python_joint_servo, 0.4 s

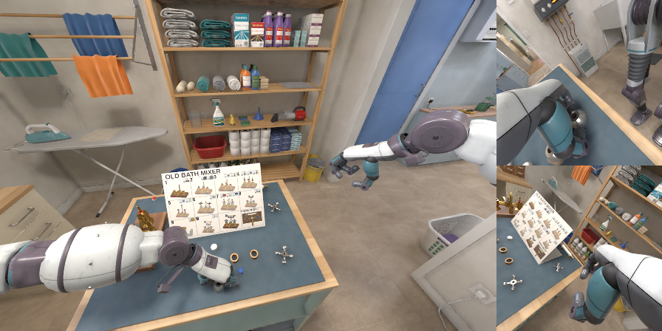R joints 92 97 -80 128 90 -55 5, 476 -421 332, 0 2 -100, 90 44 1, 18, tips 24 31 133, 26 85 135, 9 55 92. L joints 77 49 -107 123 81 -38 -35, 368 43 9, -1 0 -100, 22 98 0, 20, tips 24 -30 133, 25 -86 135, 9 -54 92. Torso joints 562. Base. Camera 123 -16 708, 79 -15 -59, -18 -98 0
right.servo_j([1.605, 1.700, -1.396, 2.235, 1.577, -0.958, 0.095])
right.gripper.move(0.018)
right.move_thumb(0.024, 0.031, 0.133)
right.move_index(0.026, 0.085, 0.135)
right.move_middle(0.009, 0.055, 0.092)
left.servo_j([1.345, 0.863, -1.870, 2.143, 1.407, -0.663, -0.612])
left.gripper.move(0.020)
left.move_thumb(0.024, -0.030, 0.133)
left.move_index(0.025, -0.086, 0.135)
left.move_middle(0.009, -0.054, 0.092)
torso.move(0.562)
base.move(0.000, 0.000, 0.000)

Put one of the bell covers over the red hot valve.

right.move_middle(0.009, 0.055, 0.093)
left.servo_j([1.354, 0.868, -1.865, 2.155, 1.409, -0.672, -0.605])
left.gripper.move(0.004)
left.move_thumb(0.024, -0.032, 0.133)
left.move_index(0.025, -0.082, 0.134)
left.move_middle(0.009, -0.054, 0.086)
